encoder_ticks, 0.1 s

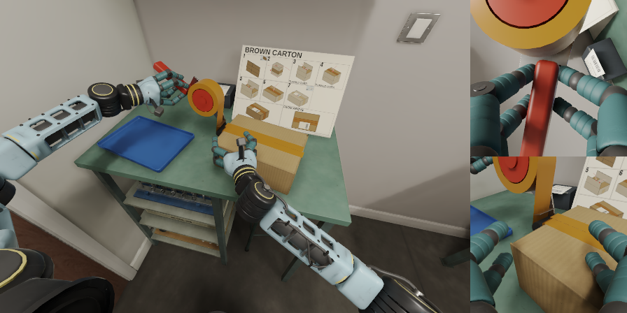R joints 38 4 -67 98 -25 -48 148, 533 172 129, 84 53 -12, 54 -84 2, 77, tips 19 -47 131, 19 47 131, -19 48 131, -19 -48 131. L joints 53 75 -52 83 152 -27 -94, 649 385 215, 85 -51 -14, 7 38 -92, 15, tips 18 14 129, 19 -17 131, -19 -20 132, -19 10 127. Torso joints 656. Base. Head 18 46. Camera 130 29 508, 66 22 -72, 31 -95 0
2480,2092,1288,3165,1758,1501,3733,77,19,-47,131,19,47,131,-19,48,131,-19,-48,131,2648,2898,1454,2993,3777,1737,975,15,18,14,129,19,-17,131,-19,-20,132,-19,10,127,656,0,0,2048,2255,2566

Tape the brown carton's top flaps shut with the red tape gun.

2475,2092,1290,3163,1759,1506,3740,78,19,-47,131,19,48,131,-19,43,131,-19,-47,131,2575,2879,1514,2989,3805,1740,947,0,19,-15,113,19,28,98,-19,28,98,-19,-28,96,656,0,0,2048,2255,2566
